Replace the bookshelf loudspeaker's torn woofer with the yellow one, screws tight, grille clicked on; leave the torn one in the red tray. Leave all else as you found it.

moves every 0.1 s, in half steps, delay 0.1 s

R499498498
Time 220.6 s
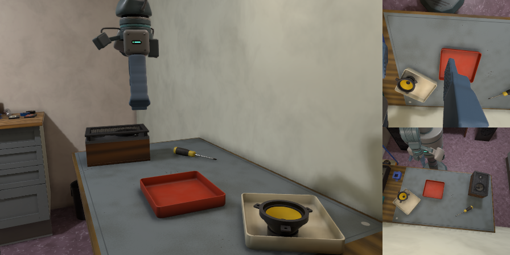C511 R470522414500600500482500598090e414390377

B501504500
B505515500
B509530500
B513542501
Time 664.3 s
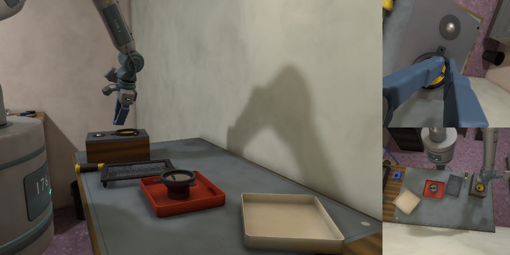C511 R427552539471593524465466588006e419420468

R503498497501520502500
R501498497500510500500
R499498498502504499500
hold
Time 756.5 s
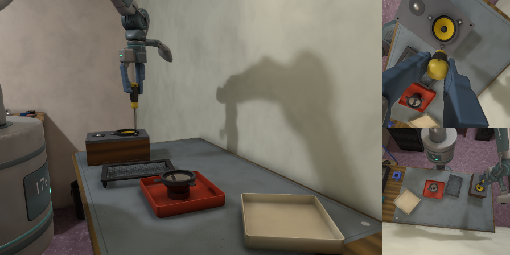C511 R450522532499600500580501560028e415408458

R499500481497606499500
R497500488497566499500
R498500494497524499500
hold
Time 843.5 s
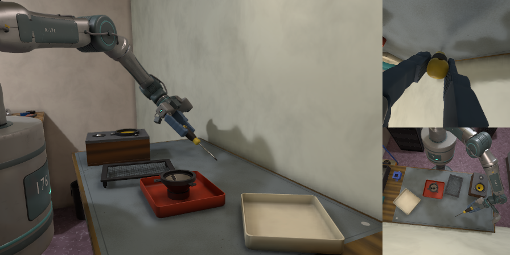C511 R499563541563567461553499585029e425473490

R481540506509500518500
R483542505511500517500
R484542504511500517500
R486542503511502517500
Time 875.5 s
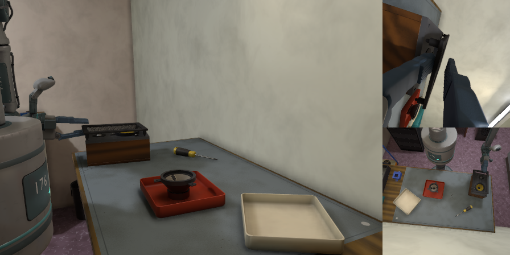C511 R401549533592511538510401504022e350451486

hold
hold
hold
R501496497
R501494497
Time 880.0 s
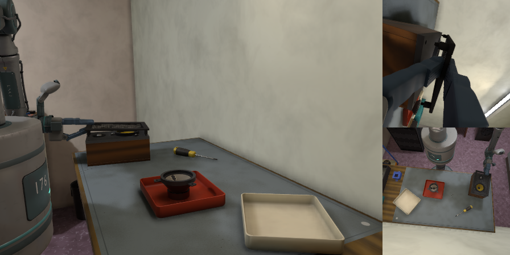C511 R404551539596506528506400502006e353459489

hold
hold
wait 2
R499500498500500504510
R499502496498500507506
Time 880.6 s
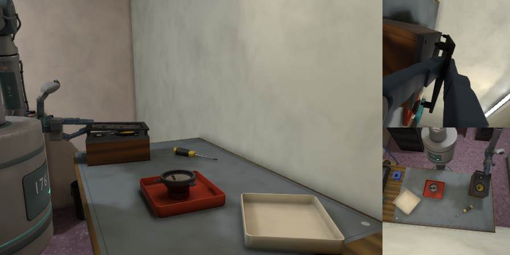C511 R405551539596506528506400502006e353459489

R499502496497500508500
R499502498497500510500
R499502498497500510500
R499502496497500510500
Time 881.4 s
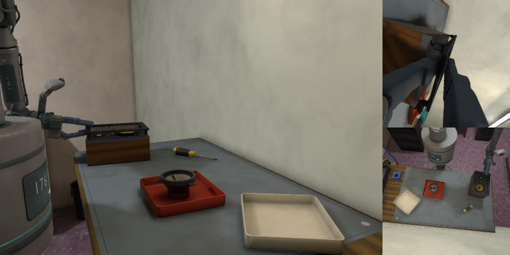C511 R404553539594519528518402505012e353453488

hold
hold
hold
R501496497501500497500
R501494497502500495500
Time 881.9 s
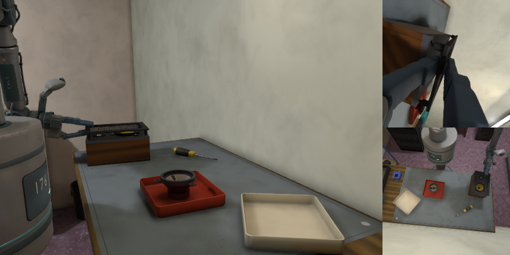C511 R404553539594519528518402505012e353453488

R499494498501500491500
R499494498503500490500
R499492498503500490500
R499492498503500490500
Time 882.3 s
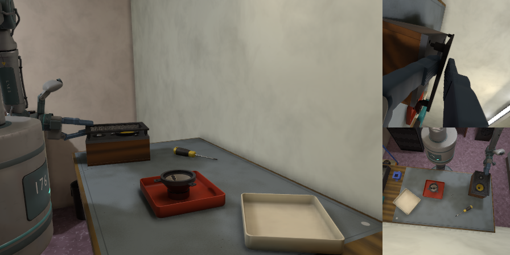C511 R404552539595514528513401504012e353455488

R501492497503500490500
R501494497503500492500
hold
hold
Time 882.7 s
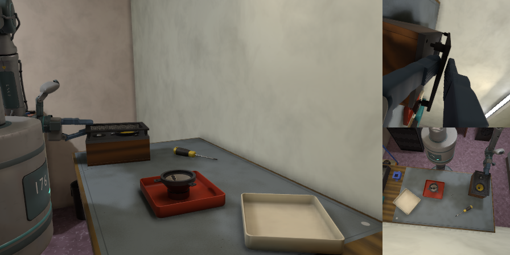C511 R404551539596506528506400502012e352458489

hold
R499496498500500500488
hold
hold
hold
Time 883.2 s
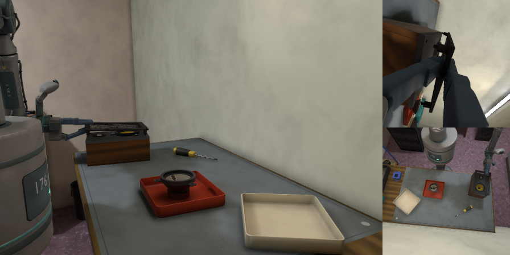C511 R404551539596506528506400502007e352459489

hold
hold
R501496497
hold
hold
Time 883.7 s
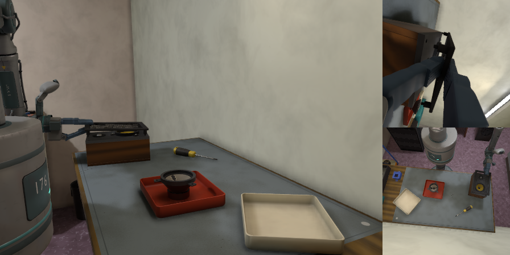C511 R404551539596507528506400502006e352458489

R501494497
hold
R499492498
hold
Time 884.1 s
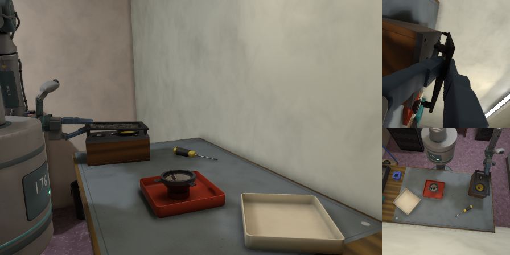C511 R404550539596507528506400502006e352458489

hold
hold
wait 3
R502498499500502500500
R504498499
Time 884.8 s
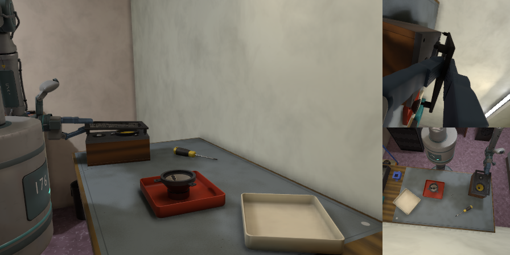C511 R404550539596507528506400502006e352457489

R504498500499504498500
R504498500501504497500
R504498500502504499500
R502498499500504500500
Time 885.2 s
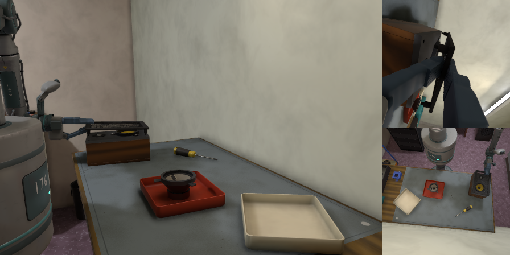C511 R405550539597506525506400501006e353459489

R502498499499504498500
R502498499
hold
R501498497
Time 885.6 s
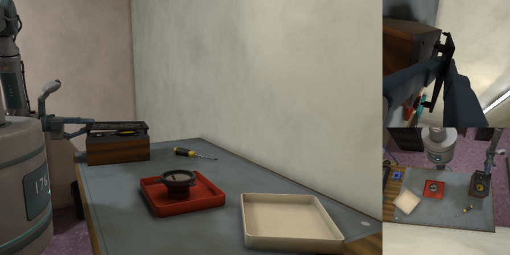C511 R405550540597506523505400502006e353460490

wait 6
R499498498
R499500498
hold
hold
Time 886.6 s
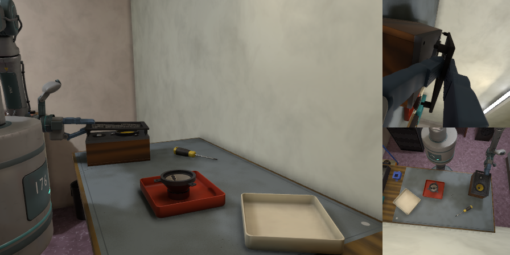C511 R405551540597506523505400502006e353460490

R501498497
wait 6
R500498500
hold
R501500497
hold
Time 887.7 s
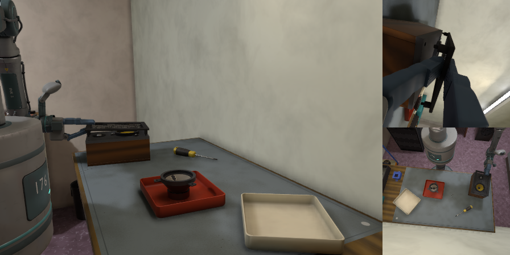C511 R405551540597506523505400502006e353461490

hold
R499496498
hold
hold
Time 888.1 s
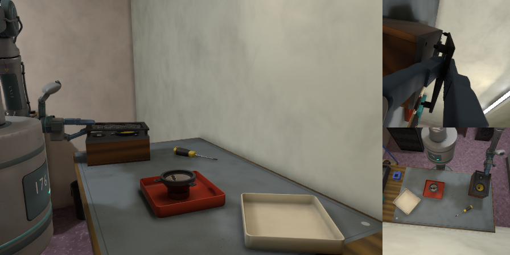C511 R405551540597505523505400502006e353461490

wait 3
R501498497
R501500497
hold
hold
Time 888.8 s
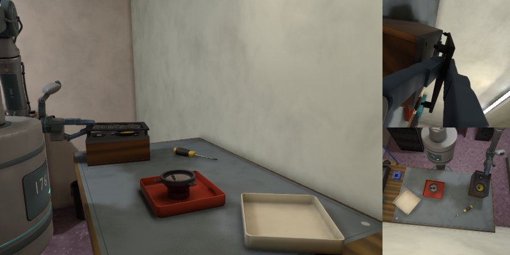C511 R405552540597505523505400502006e353461490

hold
hold
hold
hold
hold
hold
R499498498
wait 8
R499498498500500500510
R499498498500500500506
hold
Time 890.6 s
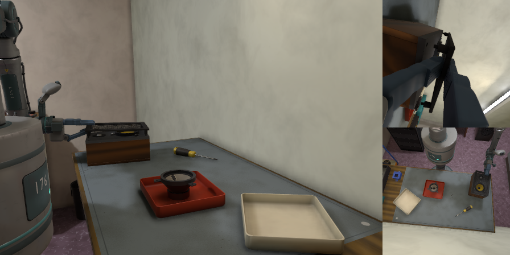C511 R405552540597505523505400502006e353461490

hold
hold
hold
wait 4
R499496498501500502500
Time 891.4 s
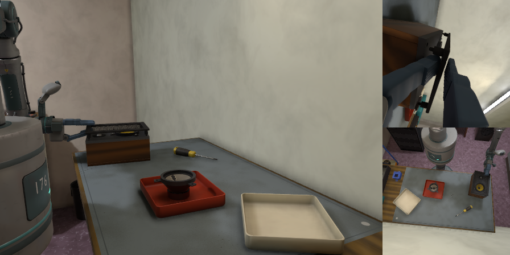C511 R405552540597505523505400502012e353461490

R500498500500500504500
R500498500500500504500
R500498500500500504500
R500498500498500505500
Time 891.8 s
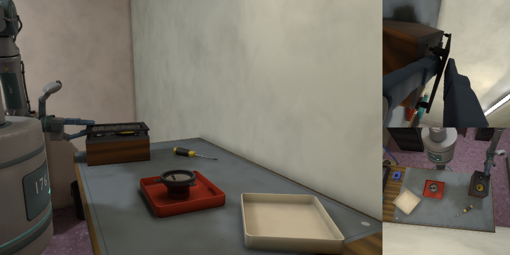C511 R405552540597508523508400502012e353460490

R500498500498500507500
R500498500500502506500
R500498500500502506500
R500500500498500505500
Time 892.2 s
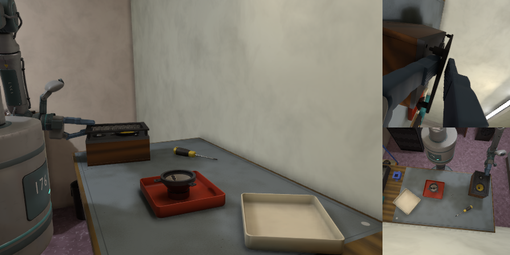C511 R405552540597512523512401503012e354458489

R500498500498500505500
R500498500500500504500
R500498500500500504500
hold
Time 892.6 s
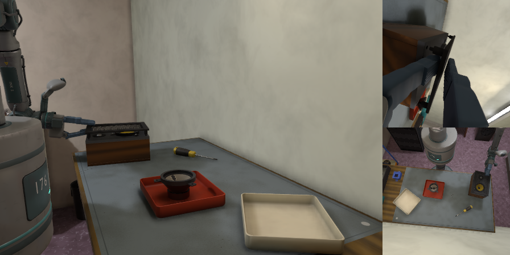C511 R405552541596516522516401504012e354456489

hold
hold
R501496497
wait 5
R499500498
hold
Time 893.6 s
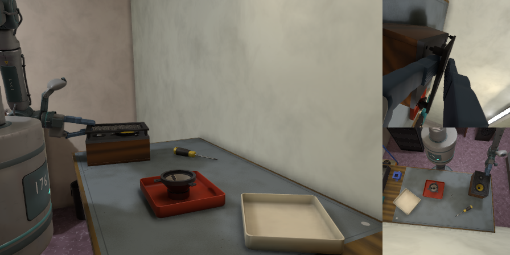C511 R405552541596517522517401504012e354455489

hold
R499498498
hold
R499500498
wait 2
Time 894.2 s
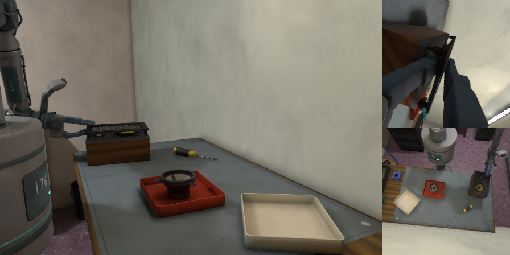C511 R405553541596517522517401504012e354456489

R501498497
R501500497
hold
hold
hold
